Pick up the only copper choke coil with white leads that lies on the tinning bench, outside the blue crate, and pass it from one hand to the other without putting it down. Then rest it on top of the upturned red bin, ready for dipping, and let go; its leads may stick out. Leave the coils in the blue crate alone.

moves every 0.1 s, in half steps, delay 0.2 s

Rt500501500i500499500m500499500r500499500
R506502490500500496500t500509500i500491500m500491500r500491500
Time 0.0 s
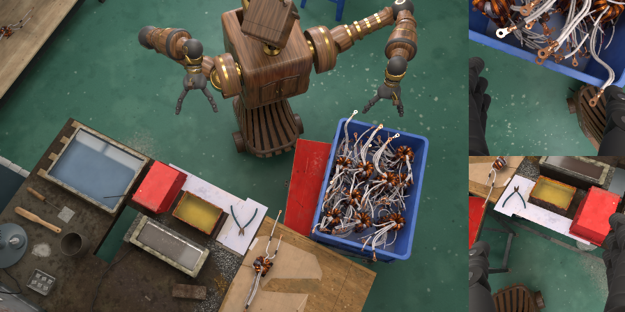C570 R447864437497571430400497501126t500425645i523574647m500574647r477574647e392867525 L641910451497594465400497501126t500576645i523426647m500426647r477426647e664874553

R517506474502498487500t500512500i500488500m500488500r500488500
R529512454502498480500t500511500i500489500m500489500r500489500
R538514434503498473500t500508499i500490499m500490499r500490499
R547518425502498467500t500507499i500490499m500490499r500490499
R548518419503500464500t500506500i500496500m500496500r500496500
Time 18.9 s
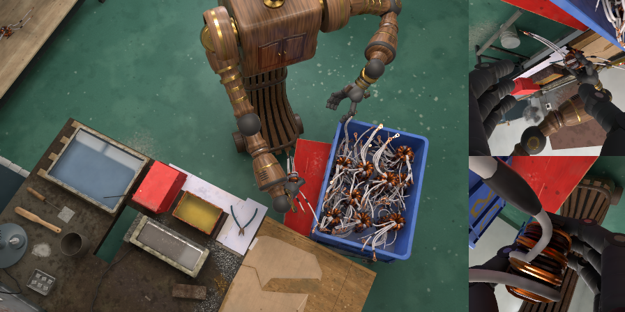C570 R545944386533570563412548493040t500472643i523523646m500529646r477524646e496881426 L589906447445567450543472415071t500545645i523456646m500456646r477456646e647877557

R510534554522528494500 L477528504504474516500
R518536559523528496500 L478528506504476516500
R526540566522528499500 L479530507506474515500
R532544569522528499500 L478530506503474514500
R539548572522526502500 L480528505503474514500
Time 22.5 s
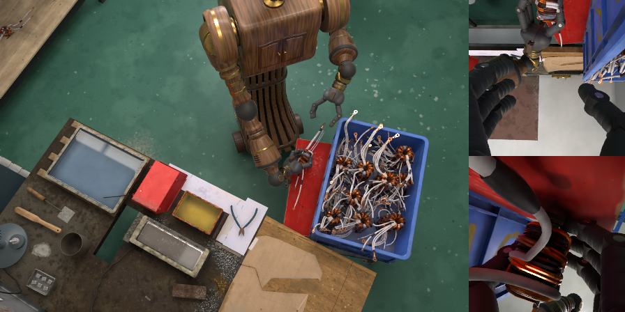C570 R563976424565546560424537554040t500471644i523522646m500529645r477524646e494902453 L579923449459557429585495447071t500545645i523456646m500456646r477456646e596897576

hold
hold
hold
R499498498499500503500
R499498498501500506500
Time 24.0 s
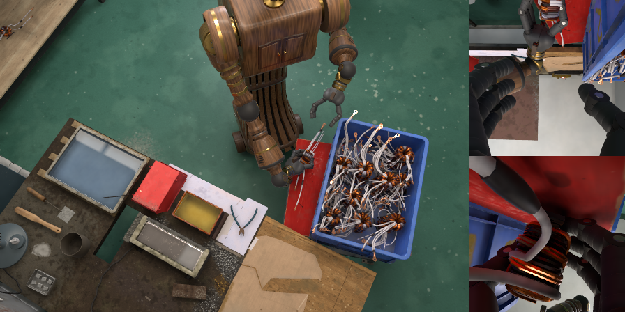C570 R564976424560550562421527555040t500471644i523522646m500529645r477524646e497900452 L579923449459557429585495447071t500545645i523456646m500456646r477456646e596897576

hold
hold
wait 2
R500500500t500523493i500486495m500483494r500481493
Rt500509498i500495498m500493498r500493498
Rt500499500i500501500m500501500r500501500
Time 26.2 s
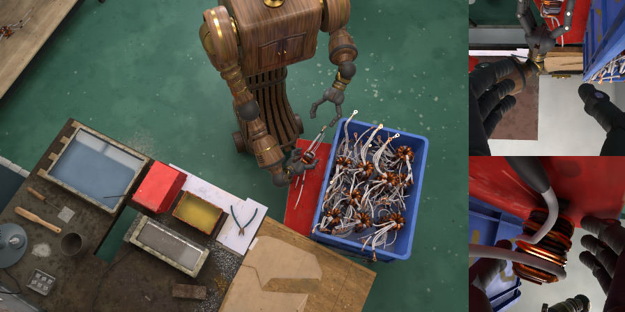C570 R565975423560551562421527555077t500452645i523547646m500546646r477545647e497900452 L579923449459557429585495447071t500545645i523456646m500456646r477456646e596897576

R494506506i500522498
Ri500520498
R493506504i500517498
R491504500i500515498
R489502497i500513498
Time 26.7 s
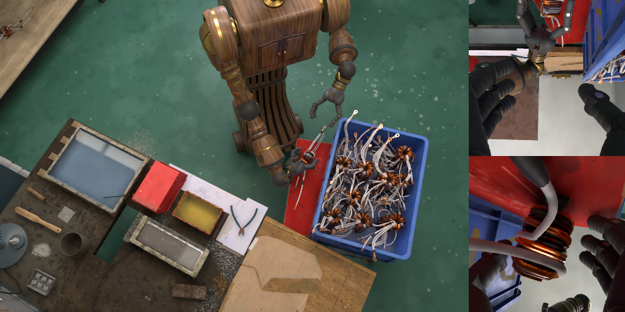C570 R565974423560551562421527555077t500452645i523553647m500546646r477545647e497901453 L579923449459557429585495447071t500545645i523456646m500456646r477456646e596897576

R487498494i500509498
R484494488i500505499
R481488483i500499500
R481482479i500489501
R479480480i500486501
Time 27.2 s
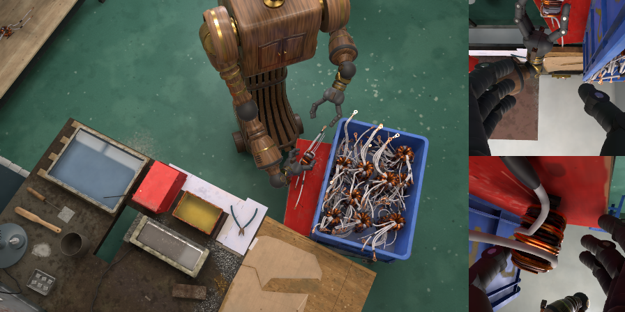C570 R561973420560551562421527555076t500452645i523562645m500546646r477545647e494901453 L579923449459557429585495447071t500545645i523456646m500456646r477456646e596897576

R478480478i500488501
R481486483i500493501
R488490486
R494494494i500498500
hold
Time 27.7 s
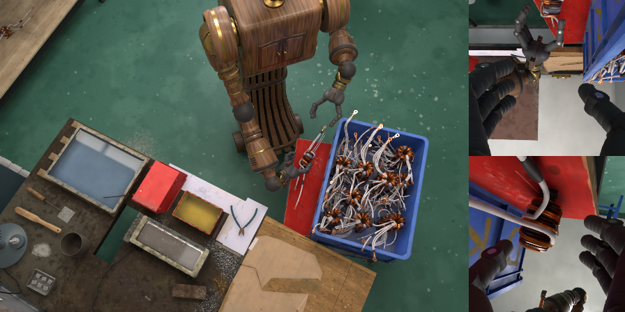C570 R556968415560551562421527555077t500452645i523547647m500546646r477545647e491901451 L579923449459557429585495447071t500545645i523456646m500456646r477456646e596897576

hold
hold
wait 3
R497504499
hold
hold
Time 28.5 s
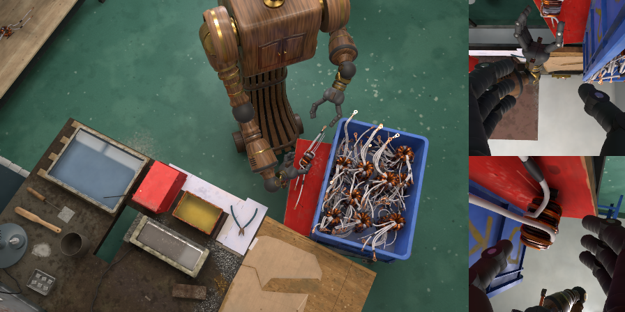C570 R556969415560551562421527555077t500452645i523546647m500546646r477546647e491901450 L579923449459557429585495447071t500545645i523456646m500456646r477456646e596897576

hold
R493486488497502499500t500493500i500508500m500508500r500509500 L496510498t500503500i500497500m500497500r500497500
R483470475495502499500t500484500i500516500m500516500r500517500 L491522496
R478452462493506499500t500484500i500516500m500516500r500516500 L485532495t500503500i500497500m500497500r500497500
R476436454488510500500 L482538492
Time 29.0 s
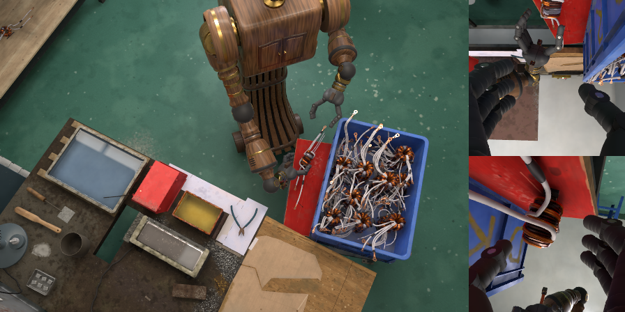C570 R553964411561552559422529555095t500443646i523556647m500556647r477556647e490902451 L578926448459557429585495447075t500547645i523454646m500454646r477454646e592899575

R473426449486512499500 L475546489
R470420448484514500500 L471554489497500499500
R471416450484514500500i500501500r500501500 L471558486496498498500
R471416452484516500500 L474560483496498498500
R471414452482518501500 L481560479496498498500
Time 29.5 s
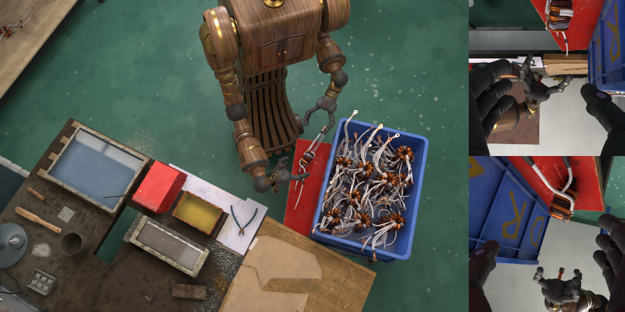C570 R547945398567559544428537559109t500436645i523563647m500563647r477563647e482905454 L571939445460556427585494448077t500548645i523453646m500453646r477453646e571902570

R472414454480516502500 L489562476496498498500
R470414455480516502500 L493562476496500498500
R471414457482518501500 L496562477496500498500
R471414457482518501500 L499558478497500499500
R469414458480516502500 L502554480497502499500
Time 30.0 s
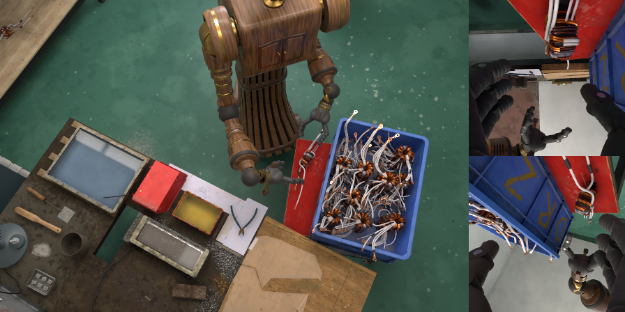C570 R538921384571567521438547563110t500435645i523563647m500563647r477563647e473905452 L568956438461553425585490449077t500548645i523453646m500453646r477453646e565905561

R473420460483516503500 L508546482498502497500
R478430466485514502500 L509536483
R483446475487510501500 L505526485499500498500
R486464483491508500500 L503518489
R491482492 L501508495500500500500
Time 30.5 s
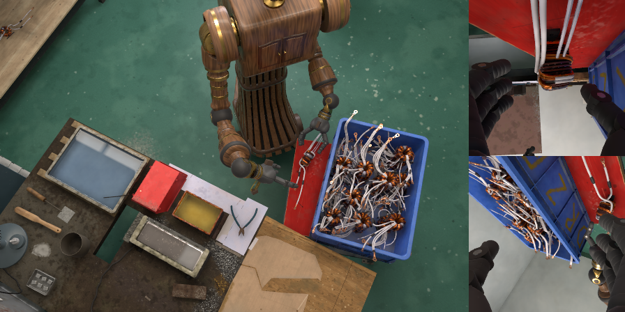C570 R531900373571570499446556563110t500435645i523563647m500563647r477563647e467902445 L569969433461552424584487448077t500548645i523453646m500453646r477453646e568908554

hold
hold
hold
L499500498503496505500t500496500i500502500m500502500r500502500
L497502495505492509500t500484499i500508500m500508500r500508500
L494506490506490510500t500496500i500502500m500502500r500502500
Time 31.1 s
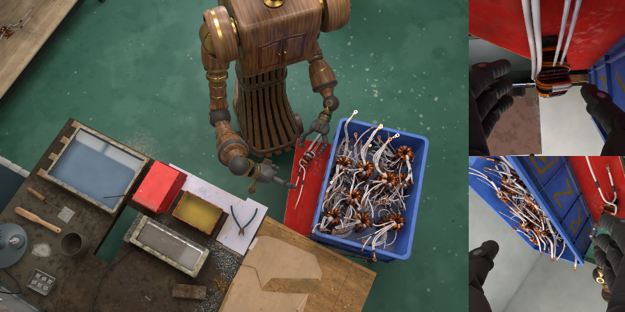C570 R530899373571570498447557563110t500435645i523563647m500563647r477563647e466901445 L570969432461553424585489449077t500548645i523453646m500453646r477453646e568909553

L491510484507488512500t500482498i500510500m500510500r500510500
L490514478t500504500i500499500m500499500r500499500
L487518473t500505500i500499500m500499500r500499500
L487518473t500509500i500497500m500497500
L489514476t500505500
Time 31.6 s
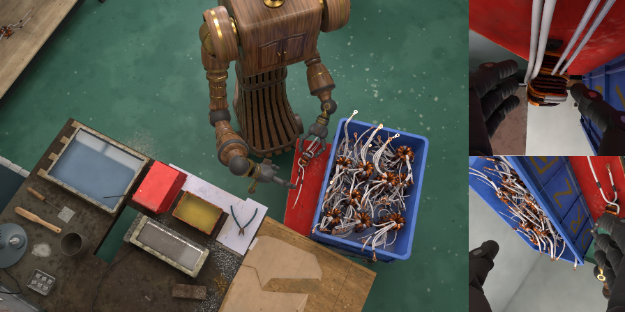C570 R530899373571570498447557563110t500435645i523563647m500563647r477563647e466901445 L567973426463553424589498455065t500541645i523458647m500458647r477458647e566910548

L493508488
hold
hold
Lt500496500i500504500m500504500r500504500
Lt500488500i500512500m500512500r500512500
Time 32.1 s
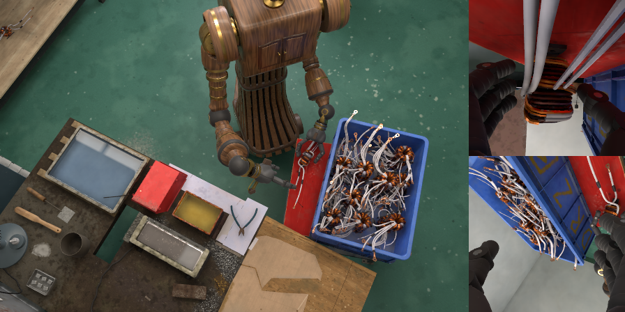C570 R530899373571570498447557563110t500435645i523563647m500563647r477563647e466901445 L566975424463553424589497455068t500544645i523458647m500458647r477458646e565910544

Lt500488500i500512500m500512500r500512500
Lt500488500i500512500m500512500r500512500
Lt500488500i500512500m500512500r500512500
Lt500488500i500512500m500512500r500499500
Lt500495498i500503499m500502499r500502499
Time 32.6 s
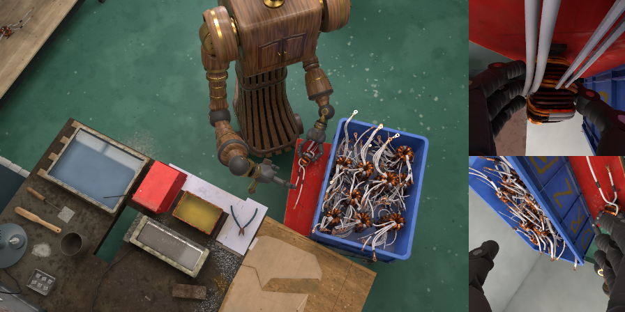C570 R530899373571570498447557563110t500435645i523563647m500563647r477563647e466901445 L565975424463553424589498455041t500531645i523471647m500472647r477471647e565910544

Lt500482494i500510497m500505498r500511497
Lt500471487i500517494m500511495r500520494
Lt500469486i500520493m500515495r500521494
L502496499500498500500t500473488i500524492m500519494r500522493
Lt500473488i500521494m500516495r500520495
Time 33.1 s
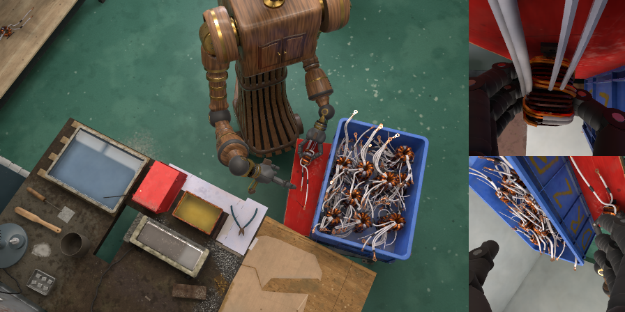C570 R530899373571570498447556563110t500435645i523563647m500563647r477563647e466901445 L566975424463553424589498455025t500520642i523473646m500478645r477474646e565910544

Lr500520494
hold
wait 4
L501494502
hold
hold
